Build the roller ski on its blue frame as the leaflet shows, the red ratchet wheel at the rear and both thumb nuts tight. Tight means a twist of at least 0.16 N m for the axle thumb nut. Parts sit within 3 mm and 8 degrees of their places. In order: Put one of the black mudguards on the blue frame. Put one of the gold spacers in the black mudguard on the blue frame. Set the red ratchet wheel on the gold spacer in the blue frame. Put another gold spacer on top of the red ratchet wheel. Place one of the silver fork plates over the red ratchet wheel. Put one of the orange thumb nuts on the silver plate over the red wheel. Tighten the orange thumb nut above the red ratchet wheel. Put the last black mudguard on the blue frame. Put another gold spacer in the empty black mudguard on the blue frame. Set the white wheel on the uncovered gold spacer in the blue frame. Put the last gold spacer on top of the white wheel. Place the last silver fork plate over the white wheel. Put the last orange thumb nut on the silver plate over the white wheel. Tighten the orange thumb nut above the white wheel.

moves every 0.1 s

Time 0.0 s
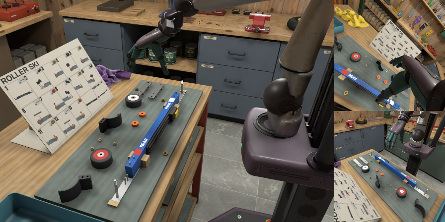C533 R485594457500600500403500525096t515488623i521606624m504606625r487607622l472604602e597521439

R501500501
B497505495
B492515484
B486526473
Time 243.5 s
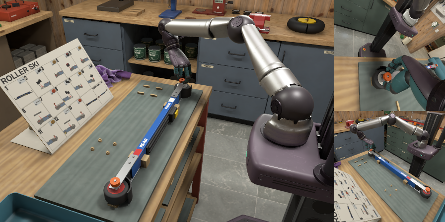C533 R516644538500600500554500416033t515523624i523571625m506571625r490540566l479539560e566577506

hold
hold
R500500498
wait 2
Rt500504500i500496500m500496500
hold
Ri500496500m500496500
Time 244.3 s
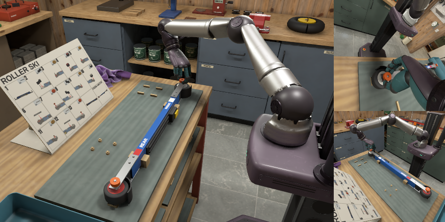C533 R516644538500600500554500416026t515526624i523567625m506567625r490540566l479539560e566577506

Rt500503500i500496500m500496500
Rt500503500i500496500m500496500
Rt500503500i500496500m500496500
R501499499500513500500t500501500i501500500m499500500
R501500499501534500500t500506499i500498499m500498499r500500499l500500499
R501500499501555500500t501511497i499496498m500495498r500500497l501500497
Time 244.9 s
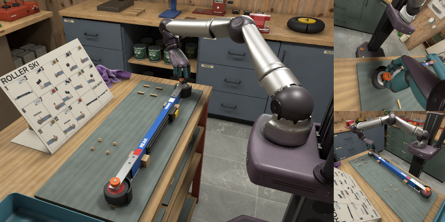C533 R516644538500600500543500410022t515528624i524565625m506565625r490540566l479539560e568577507

R501499499500567500500t502514496i498494498m500493497
R501498499500572501500r500500497
R501498499499573501500i499493499m500493498r500500497l501500497
R500498499500573501500m500493498
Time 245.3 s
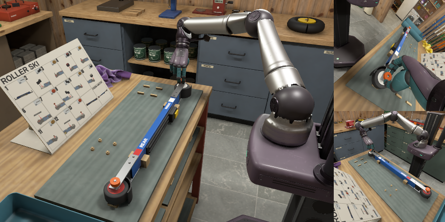C533 R516644538501600501467501405020t515529624i524564625m506564625r490540562l479539556e584571507

R500498499500573501500r500500497
R500498499500574501500r500500497l500500498
R501499499500574501500
R501499499501574501500
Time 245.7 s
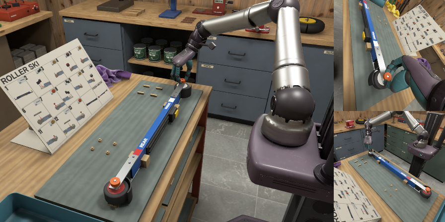C533 R516644538501600500408501461020t515528624i524563625m506563625r491539559l479539553e599556498

R501499499501573501500t502514496m500495498r499501498l500501498
R501499498501569500500
R502499498501561500500
R502499499501554500500
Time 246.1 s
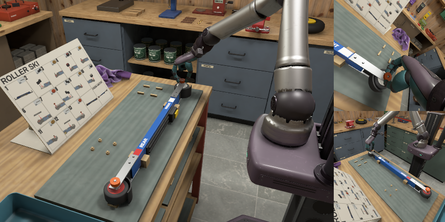C533 R516644538501600499407501537020t514529624i524563625m506564625r490540557l479540552e593539482

R501499499502547500500m500494498r500502499l500501499
R501499499502541500500e439481454
R501499499501536500500
R501499499501533500500e441495458
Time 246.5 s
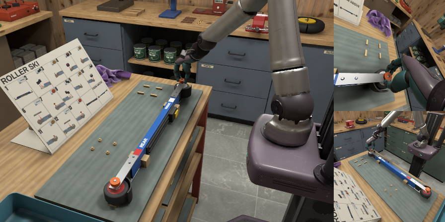C533 R516644538500600499437501577020t514529624i524563625m506564625r490542556l478541551e574532467

R501499499501532499500
R501499499501533499500e438507455
R501499499501535499500e439513455
R501499499501537499500
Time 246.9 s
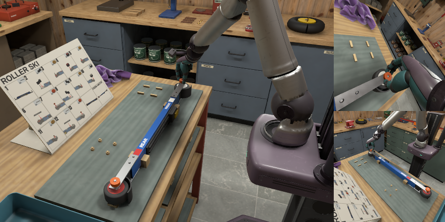C533 R516644538500600499470501595020t515529624i524563625m506564625r490542556l478541551e555533453

R501499499501541499500e440524459
R501499499501551499500
R501499500500561499500
R501498500501568499500
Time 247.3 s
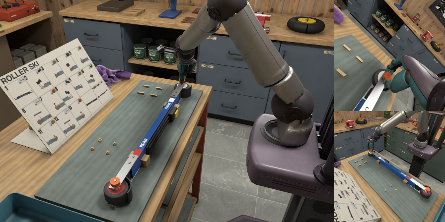C533 R516644538499600499523501597020t515529624i524564625m507564625r490542556l478541551e535542441

R500498499501571499500
R500499499500572498500
R500499499500573499500
R501499500499573499500t503513497i498493498r500501500l500501500
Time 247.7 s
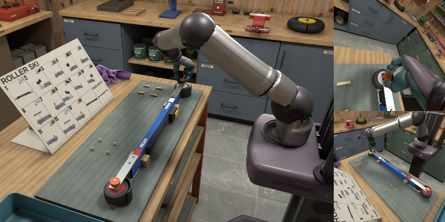C533 R516644538499600501587500550020t515529624i524563625m507564625r490542556l478541551e519561442

R501499500499573500500
R501499500499573500500
R501499499499572500500
R501499499499567500500
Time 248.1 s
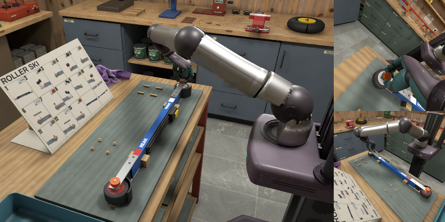C533 R516644538500600502595501469020t515529624i524564625m506564625r490543556l478542551e518574461

R501499499498563500500e527513556
R501499499498548500500e528501544
R501499500498529500500
hold
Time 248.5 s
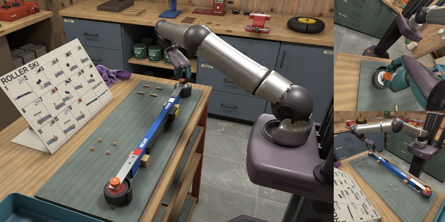C533 R516644538501600500562500421020t515529624i524564625m506564625r490543556l478542551e526576476

R501499499
R501499499500501501500
hold
hold
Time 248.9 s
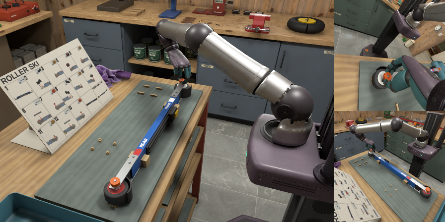C533 R516644538500600500559500420020t515529624i524564625m506564625r490543556l478542551e526576477

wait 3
R501498500
hold
hold
Rt502512497
Rt501506499i499497499m500497499
Rt500499500i500501500m500501500
Rt500498500i500502500m500502500
Rt500496500i500504500m500504500
Rt500494500i500506500m500506500r500499502l500499502
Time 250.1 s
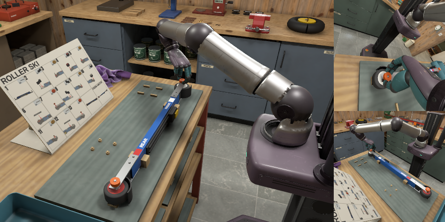C533 R516644538500600500559500420025t515527624i524566626m506567626r490543556l478542551e527576478

Rt500496500r500497504l500499503
Ri500503500m500503500r500498506l501498506
Rr500499504l501499503
R501500499500486500500m500499500r500500502
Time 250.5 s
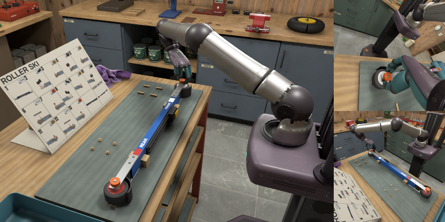C533 R516644538500600500560500420034t515523624i524571626m506571626r490540562l479540556e527576478

R501500499500463500500r500500502l500500502
R501499498500443500500
R501498498500432500500r500500502
R501498499500428499500r500500502l500500502
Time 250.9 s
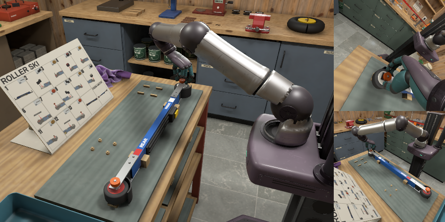C533 R516644538499600500595501468033t515523624i524571626m506571626r490540564l478540558e522572467

R501498499501427499500r500500502
R501498500501427499500r500500502
R501498499501427499500l501499501
R501499499501427499500
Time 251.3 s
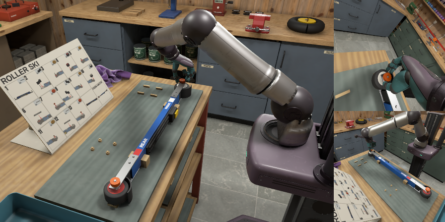C533 R516644538500600499588501548033t515523624i524571626m506571626r490540566l479539560e522558449

R501499499501426499500
R501500499501426500500
R501500499500427500500
R501500499500434501500
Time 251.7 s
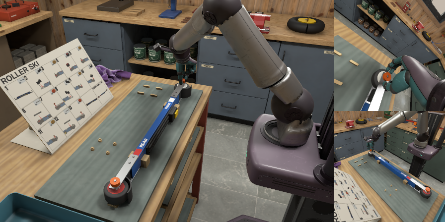C533 R517644538501600499524501597033t515523624i524571626m506571626r490540566l479539560e535543443

R500499499501444501500
R500498499501453501500
R500498499501458501500e557482536
R501498500501462501500
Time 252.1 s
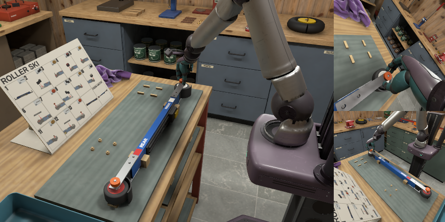C533 R516645537501600499469501595033t515523624i524571626m506571626r490540566l479539560e554533453

R501498500501465501500
R501497501500467501500e562498542
R501497501500468501500
R501497501500467502500e562509542
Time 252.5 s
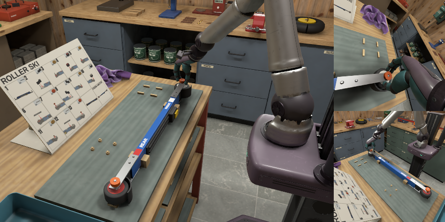C533 R516645537502600500436502577033t515523624i524571626m506571626r490540566l479539560e573532466

R500497501500462502500
R501497500500458502500e566525547
R501497501499452502500
R501497501499444502500
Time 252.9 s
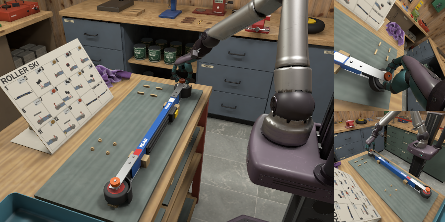C533 R516645537502600500408502538033t515523624i524571626m506571626r490540566l479539560e593538481

R501497501499436502500
R501497501499430502500
R502497501499428502500
R502498500499427501500
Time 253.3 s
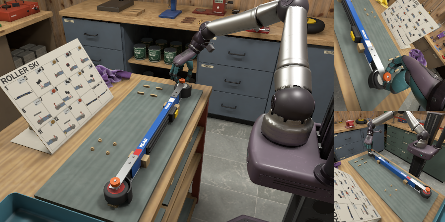C533 R516644538501600501408501462033t515523624i524571626m506571626r490540566l479539560e604557498

R502499500499427501500
R502500500499427500500
R501500499499427500500
R501500499499427499500
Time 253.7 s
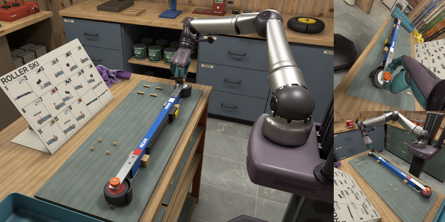C533 R516644538499600501466500406033t515523624i524571626m506571626r490540566l479539560e590573508

R501500498499428499500
R501499498500430498500
R501499498500436499500e447501489
R501498499500454499500
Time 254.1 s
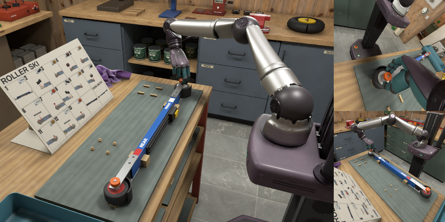C533 R516644538499600500534501406033t515523624i524571626m506571626r490540566l479539560e571579508

hold
hold
R501499499500498499500
hold
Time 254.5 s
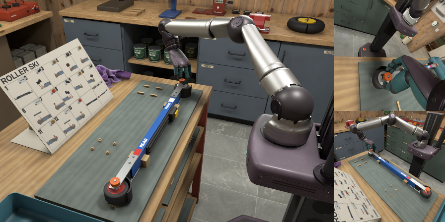C533 R516644538500600500553500415033t515523624i524571626m506571626r490540566l479539560e566577506

hold
Rt500505500i500494500m500494500
hold
Rt500505500i500494500m500494500
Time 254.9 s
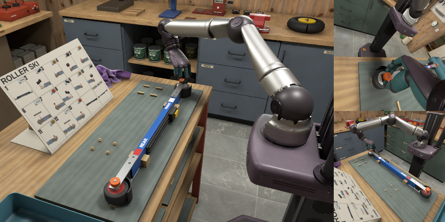C533 R516644538500600500553500415025t515527624i524566626m506566626r490540566l479539560e566577506

Rt500504500i500494500m500499500
R501499499t500504500i500494500m500499499
Rt500502499i500498499m500497498
Rt501507498i499497498m500494498r500500498l500500498
Rt501510497i499496498m500493498r500500497l500500497
R501499499500512500500l501500497
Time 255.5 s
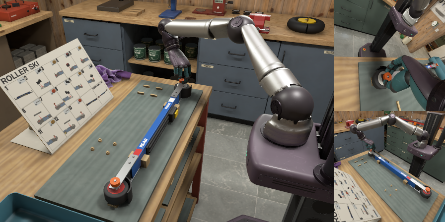C533 R516644538500600500553500415021t515528624i524564625m507565625r490540564l479539558e566577506

R501499499500534500500i499495499r500500497l501500497
R501499499500555500500r500500497
R501499499500567500500l500500498
R501499499500572500500t502511497i499494498m499493497r500500497l500500498
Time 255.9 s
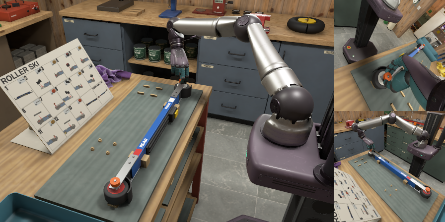C533 R516644538501600500518500402021t515529624i524564625m507565625r490540561l479539555e574576508

R500499499500573501500t502512497i499493498m499492497l500500498
R500499499500574501500t502513497r500501497l500501498
R500499500500574501500l500501498
R501499500500574501500m500493498
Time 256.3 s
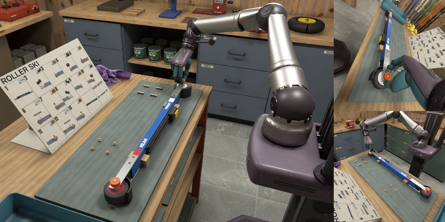C533 R516644538501600500432501427020t516529624i524563625m506564625r491541558l479540553e593564504

R501499500501573501500r499501498l500501499
R501499499501573501500
R501499499501573500500t500512497m500495498l500501499
R501500499501569500500t500513496m500494498r500502499l500501499
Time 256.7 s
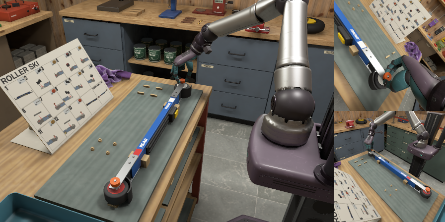C533 R516644538501600499400501491020t516529624i524563625m506563625r490541557l478541552e599547490

R501500500501561500500
R502500500501554501500
R502499500501547501500
R501499500501541500500e440481455
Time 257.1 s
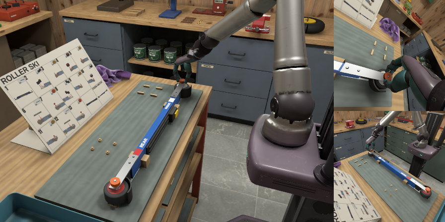C533 R516644538500600499422501562019t515529624i524563625m506564625r490543556l478542551e584534474

R501499500501535499500
R501500500501532499500e440495458
R501499500501532499500
R501500500501534499500e438507456
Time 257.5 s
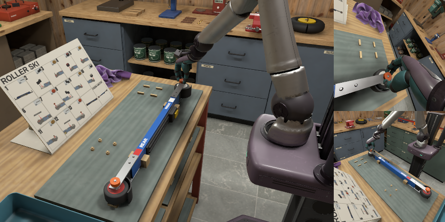C533 R516644538500600499448501585019t515529624i524563625m506564625r490543556l478542551e565531460

R501499500501536499500
R501499500501537499500e442518459
R502499500501540499500
R501500500501550499500
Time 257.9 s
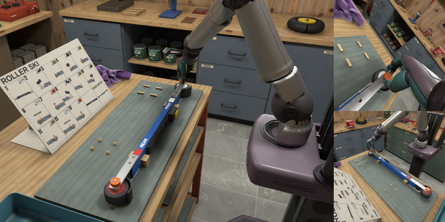C533 R516644538500600499491501600019t515529624i524563625m506564625r490543556l478542551e546536447

R501499500501561499500t500511497m500495498
R500499500501568499500t500513497m500495498
R500499500500571499500m500494498
R500500500500572500500t501514496
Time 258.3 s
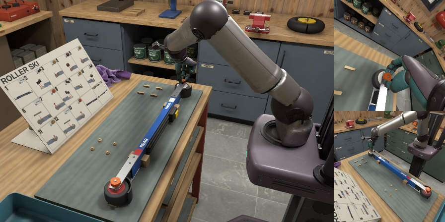C533 R516644538500600500559500581020t514528624i524563625m506564625r490543556l478542551e525552438

R501500500500573500500t502514496
R501500499500573500500
R501500499499573500500
R501500499498573500500
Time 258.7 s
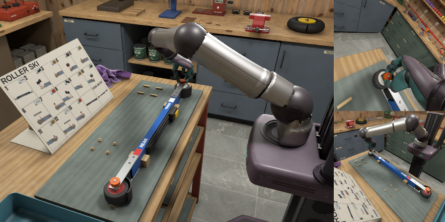C533 R516644538500600502599500511020t514529624i524563625m506564626r490543556l478542551e516569450

R501500499498572500500
R501500499498567500500
R501500499498563501500e529510559
R501500499498548501500e530498546
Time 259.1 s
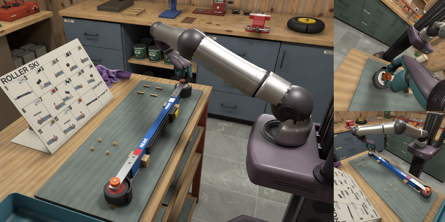C533 R516644538502600502578500437019t514529624i524563625m506564626r490543556l478542551e521578470

R501499499498530502500
hold
R500499499t502511497m500494498
Rt502509498i498495498m500496498
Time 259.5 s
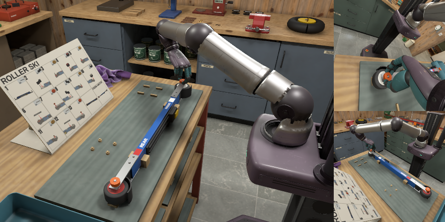C533 R517644538501600500559499419020t515529624i524563625m506564626r490543556l478542551e527576478

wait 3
Rt501506498i499496499m500497499
Rt500502500i500499500m500499500
Rt500499500i500501500m500501500
Rt500496500i500503500m500503500
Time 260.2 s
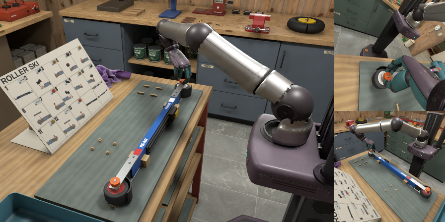C533 R516644538500600500559500419022t515528624i524565626m506565626r490543556l478542551e527576478

Rt500495500i500505500m500506500
Rt500495500i500505500m500506500r500499502l500499501
Rm500504500r500498506l501498505
Rt500499500m500501500r500498505l500498504
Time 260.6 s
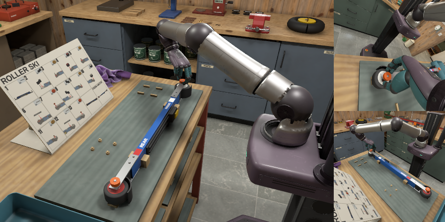C533 R516644538500600500559500419033t515523624i524571625m506571626r490542558l478541552e527576478

R501499499500495500500r500497505l501499506
R501500499500475500500r500498503l500499504
R501500499500453500500r500499503l501499504
R500499499500436500500l500500502
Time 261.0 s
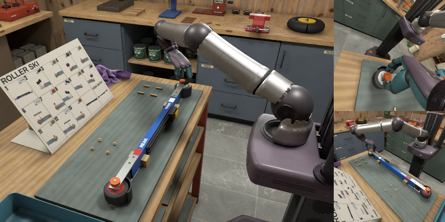C533 R516645538500600500575500434033t515523624i524571625m506571626r490539563l479539558e524575474

R501498499500429500500r500500502
R501498499500427499500r500501501
R501498499501426499500r500501501
R501498499501426499500r500501501
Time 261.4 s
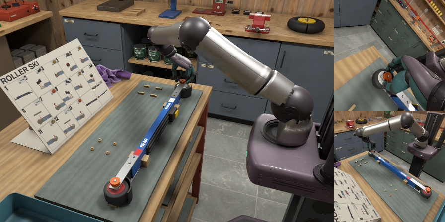C533 R516645538499600499600501498033t515523624i524571625m506571626r490540565l478539559e521564455

R501498499501426499500
R501499499501427499500
R501499499501427500500
R500500499500427500500
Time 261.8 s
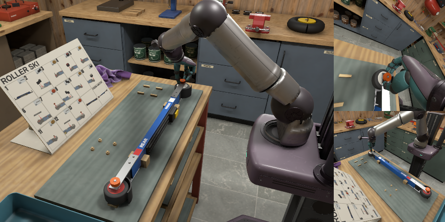C533 R516644538500600499561500579033t515523624i524571625m506571626r490540566l478539559e529549442

R501500499500429500500
R501500499500438501500
R501499499501448501500
R500498500501455501500
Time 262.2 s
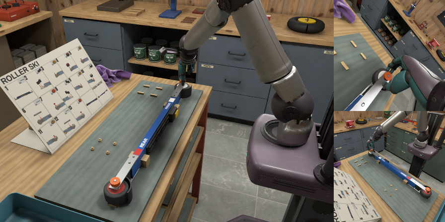C533 R517645538501600498492502600033t515523624i524571625m506571626r490540566l478539559e547535449

R500498500501460501500e561485539
R501497500500463501500
R501497500500466502500e562496541
R501497501500467502500
